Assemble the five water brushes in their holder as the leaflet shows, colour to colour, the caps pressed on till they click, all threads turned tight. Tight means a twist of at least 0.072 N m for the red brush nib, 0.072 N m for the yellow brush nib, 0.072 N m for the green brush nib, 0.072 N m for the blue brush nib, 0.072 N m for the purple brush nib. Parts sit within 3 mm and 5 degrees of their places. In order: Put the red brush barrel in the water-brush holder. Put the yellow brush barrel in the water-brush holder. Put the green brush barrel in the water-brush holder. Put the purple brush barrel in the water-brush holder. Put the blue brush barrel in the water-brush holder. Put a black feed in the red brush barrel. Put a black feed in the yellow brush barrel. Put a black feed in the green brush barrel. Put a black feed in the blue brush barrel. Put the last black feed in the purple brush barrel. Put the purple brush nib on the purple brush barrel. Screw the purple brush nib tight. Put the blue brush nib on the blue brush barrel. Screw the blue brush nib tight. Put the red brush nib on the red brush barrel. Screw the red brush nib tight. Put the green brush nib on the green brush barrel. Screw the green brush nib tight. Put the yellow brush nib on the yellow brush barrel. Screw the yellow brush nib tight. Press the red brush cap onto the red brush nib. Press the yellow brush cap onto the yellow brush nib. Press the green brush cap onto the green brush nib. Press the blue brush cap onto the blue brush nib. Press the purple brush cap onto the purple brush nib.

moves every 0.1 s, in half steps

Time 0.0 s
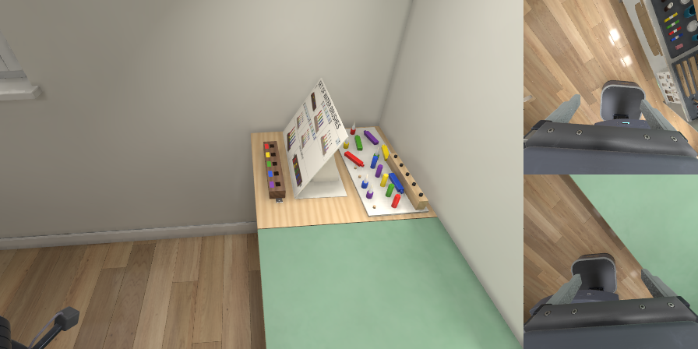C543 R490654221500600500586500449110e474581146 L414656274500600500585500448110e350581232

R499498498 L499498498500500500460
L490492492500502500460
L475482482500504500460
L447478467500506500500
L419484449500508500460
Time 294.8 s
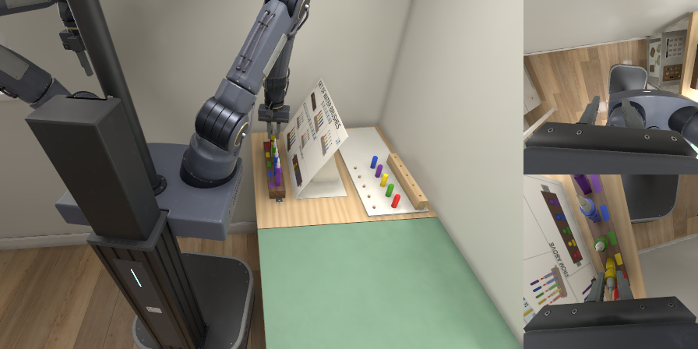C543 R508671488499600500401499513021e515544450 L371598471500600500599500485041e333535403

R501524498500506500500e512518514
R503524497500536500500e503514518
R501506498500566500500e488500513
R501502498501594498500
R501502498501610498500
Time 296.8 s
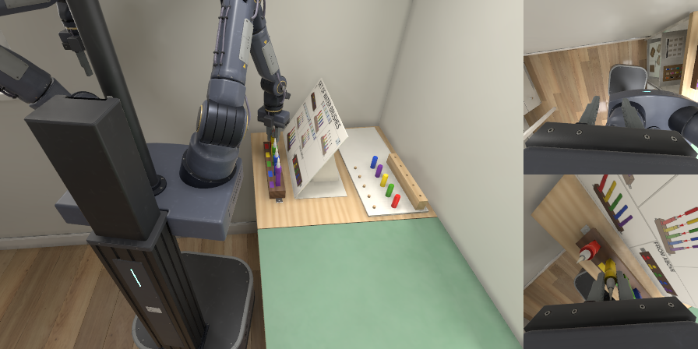C543 R507674487500600499581499441021e484543467 L370598471500600500599500485041e333535403

R500504500500618500500
R500504500501620498500
R500504500501620498500
R500504500500620500500
R500504500500620500500
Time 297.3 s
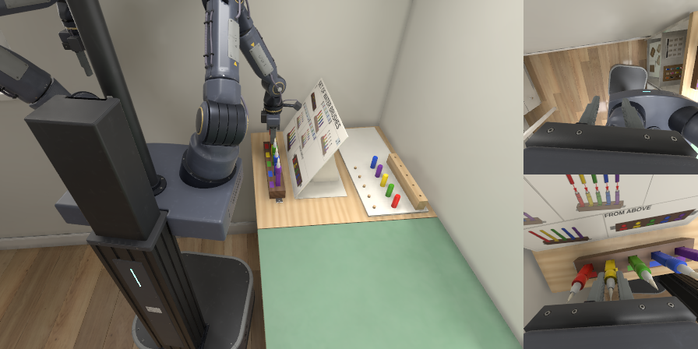C543 R507674487500600499486499401021e472547473 L370598471500600500599500485041e333535403

R500504500500618500500e448530526
R500504500500620500500
R500504500500618500500
R501504498500620500500
R501504498500622500500e457536518
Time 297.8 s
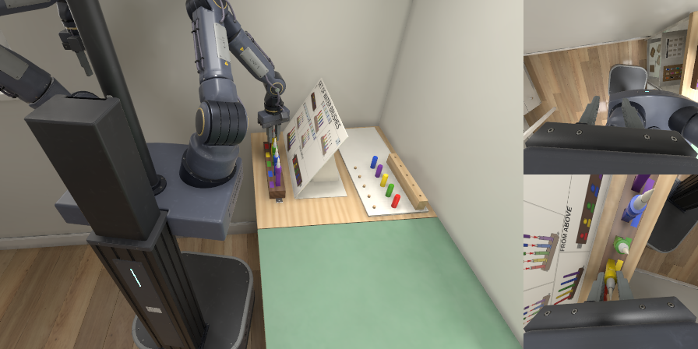C543 R507674487499600500411499454021e460554478 L370598471500600500599500485041e333535403

R501504498500620500500
R501504498500620500500
R501504498500618500500e466534515
R501504498500618500500
R501504498500618500500e462544516
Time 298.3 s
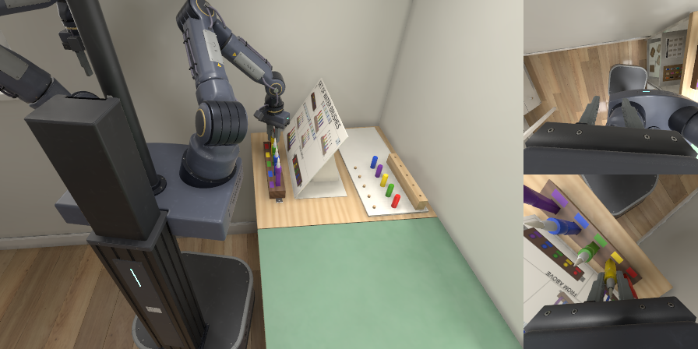C543 R508674487500600501424499565021e451562482 L370598471500600500599500485041e333535403

R501504498500600500500
R501504498500578500500
R501504498500546500500
R501504498500518500500
hold
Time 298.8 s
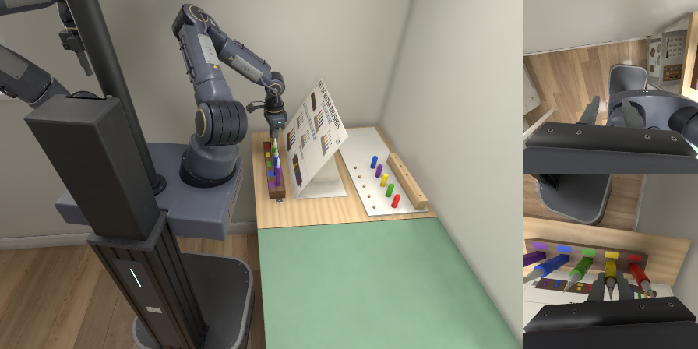C543 R508674487500600501471499596021e447567483 L370599471500600500599500485041e333535403

hold
R501504498500500500510
hold
hold
hold
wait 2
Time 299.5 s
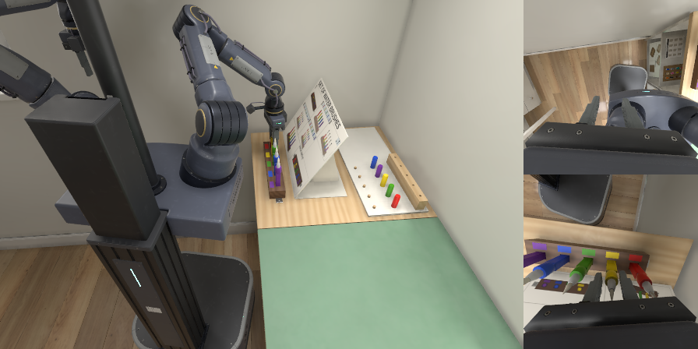C543 R508675487500600500472500596031e447568483 L371598471500600500599500485041e333535403

R498496501500496500500e496504499
R498496499500466500500e499498498
R500498500502432501500
R501498498502404501500e518480495
R501500498500388500500
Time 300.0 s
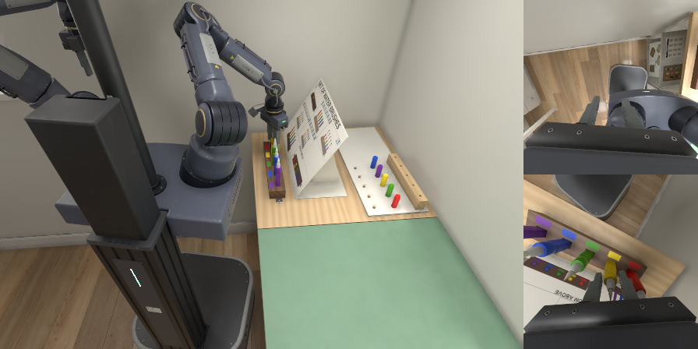C543 R508675487500600501434499575031e449565483 L371598471500600500599500485041e333535403

R500498500500382500500
R500498500500382500500e526472491
R501498498500382500500
R499500498500382500500e531472488
R499498498502380501500
